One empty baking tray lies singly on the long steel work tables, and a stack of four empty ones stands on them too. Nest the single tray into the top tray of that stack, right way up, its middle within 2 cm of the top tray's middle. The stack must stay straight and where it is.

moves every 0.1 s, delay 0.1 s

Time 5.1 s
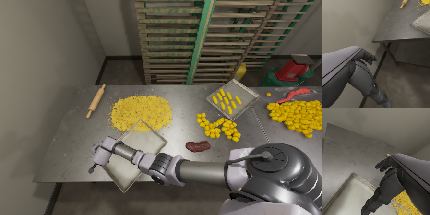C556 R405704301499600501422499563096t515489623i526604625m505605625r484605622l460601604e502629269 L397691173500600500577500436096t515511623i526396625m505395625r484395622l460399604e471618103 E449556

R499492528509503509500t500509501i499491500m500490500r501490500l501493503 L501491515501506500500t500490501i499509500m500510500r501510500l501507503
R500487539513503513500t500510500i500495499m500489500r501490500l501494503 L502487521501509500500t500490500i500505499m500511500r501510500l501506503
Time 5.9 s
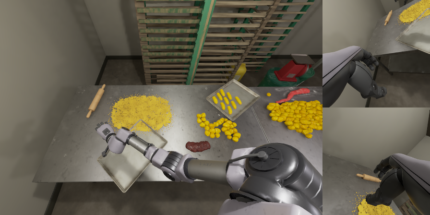C556 R406687334462583540435445553055t515513625i524585626m505580625r486581622l464583610e514637273 L398680193500600503556503417055t515487624i524415626m505420625r486419622l464417610e466625111 E449556

R508472516515491512500t500502500i500496500r500496500l501497500 L502489524502511500500t500498500i500504500r500504500l501503500
R507476510513492509500t500499500m500499500l501497500 L501491519501509500500t500501500m500501500l501503500
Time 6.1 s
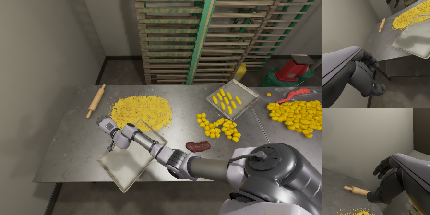C556 R408677342447569550441428537045t515517625i523577626m505577625r487577622l465579610e521640276 L399676201500600505545504411045t515483625i523423626m505423625r487423622l465421610e464630118 E449556

R506477509513492509500t500508499i500496499m500498499 L501492519501508500500t500493499i500504499m500502499
R507479506511491507500t500501500i500498500m500499500l500501500e509504500 L501493519501508500500t500499500i500502500m500501500l500499500
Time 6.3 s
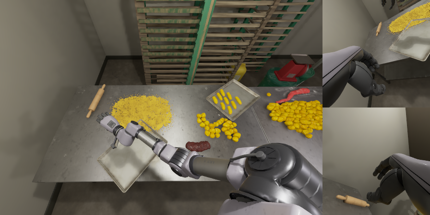C556 R409672344440561553444422526045t515517625i523577626m505576625r487575622l466577610e523641278 L399674205500600506539505408044t515483624i523423626m505424625r487425622l466424610e463633122 E449556

R507481503510489505500t500503500i500497500l500499500e508504498 L501493518501508500500t500497500i500503500l500501500
R506482500510489504500t500498500i500501500e510503503 L501493519501508500500t500501500i500499500
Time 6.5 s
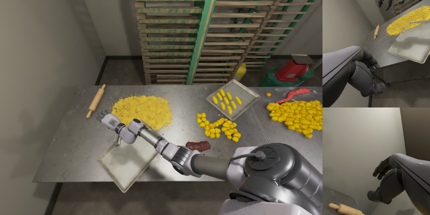C556 R410668345434553553446417516040t515520624i523575625m505575625r487575622l466577610e525641277 L399673209501600506534506406040t515480624i523426625m505425625r487425622l466423610e462635127 E449556

R507484501510490504500i500500499 L501493519501507500500
R509482499512485504500i500501500 L502492525502510500500i500499500
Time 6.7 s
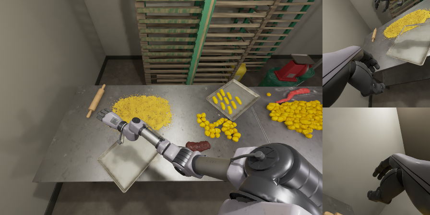C556 R411664345429548551447415506040t515520624i523574625m505575625r487575622l466575610e527642279 L400672213501600507529506404040t515480624i523426625m505425625r487425622l466425610e462638131 E449556

R512480495515478502500 L502489532502514500500
R515483494517473499500 L502488540502517500500
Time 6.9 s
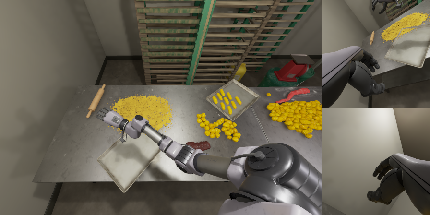C556 R413660344422542546450414492041t515519624i523575625m505575625r487575622l466575610e530642283 L400670218502600508521508403040t515481624i523425625m505425625r487425622l466425610e461641139 E449556

R518491493515471495500 L503487542502518500500
R522499496513471490500 L503488543502518500500
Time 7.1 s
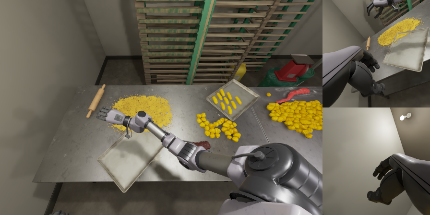C556 R416657342415538536452417472041t515519624i523575625m505575625r487575622l466575610e533641288 L401668226503600509509509401040t515481624i523425625m505425625r487425622l466425610e459644151 E449556

R527506500511471485500 L503489543502518500500
R532510507509474481500 L502491542502518500500
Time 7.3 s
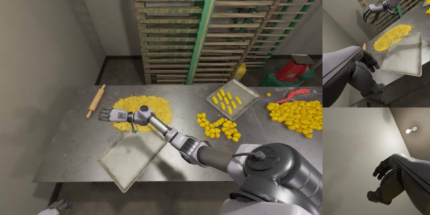C556 R421657340412542522452424455041t515519624i523575625m505575625r487575622l466575610e535639293 L401665235504599510496511401040t515481624i523425625m505425625r487425622l466425610e457645164 E449556

R537513514507476477500 L502492542502518500500
R544514521505479473500 L503493543502518500500
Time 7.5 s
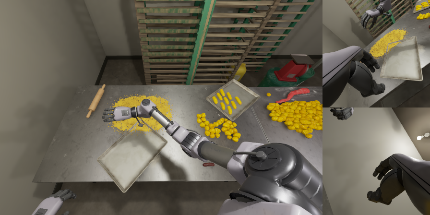C556 R428660341416553509452434442041t515519624i523575625m505575625r487575622l466575610e536636300 L402663244505599511483512402040t515481624i523425625m505425625r487425622l466425610e455644175 E449556

R550511528503482471500 L503494543502518500500
R554507532500486469500 L503495542503518500500
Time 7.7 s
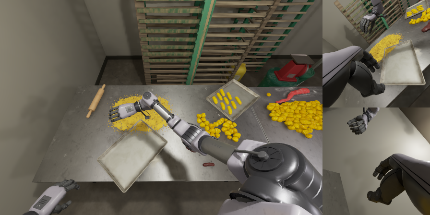C556 R434663344423564502450443435041t515519624i523575625m505575625r487575622l466575610e536634303 L402662250506599512474513404040t515481624i523425625m505425625r487425622l466425610e454643181 E449556

R555502533499489470500 L503496541503517500500
R553497531498493472500 L502497537502516500500
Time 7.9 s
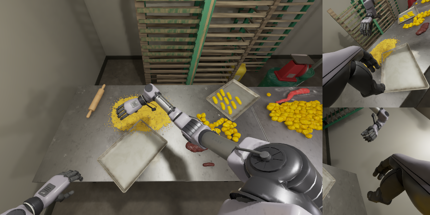C556 R449665352443582494445457428041t515519624i523575625m505575625r487575622l466575610e536626312 L403661261509599513459515410040t515481624i523425625m505425625r487425622l466425610e451638195 E449556

R548494527498495475500 L502498532501514500500
R543492523498497478500 L501498528501512501500
